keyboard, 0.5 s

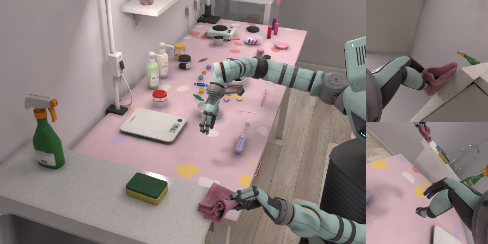R 96 818 1175, -8 98 -16, -46 -17 -87, 36, tips 13 15 104, 18 64 105, 3 64 105. L 125 743 742, -97 23 -5, 23 97 3, 0, tips 5 -35 103, 13 -49 106, 5 -38 53. Camera 917, 0 56 83, 100 -1 0

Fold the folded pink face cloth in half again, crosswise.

L> d1 w1
